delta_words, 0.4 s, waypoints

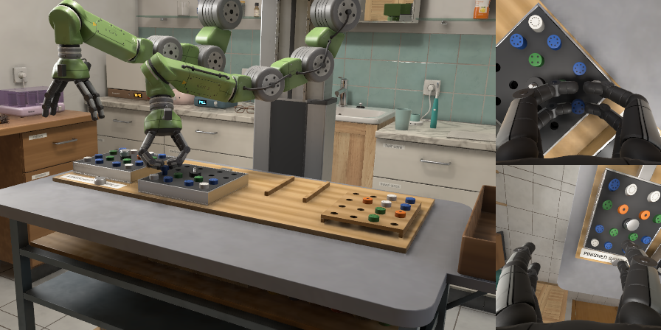R -474 219 1420, 0 100 0, 97 0 -23, 126, tips 18 -74 147, 18 74 147, -18 74 147, -18 -74 147. L -194 327 1247, 11 93 -36, -95 0 -30, 5, tips 18 13 128, 18 -8 127, -18 -16 130, -18 16 130. Base. Camera 390, 1 24 97, 100 -3 0

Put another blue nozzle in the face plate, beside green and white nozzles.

R right 0 tipaway 0 L down 1 tipaway 0 open 22t500508503i500487504m500494501r500505501 B500500500
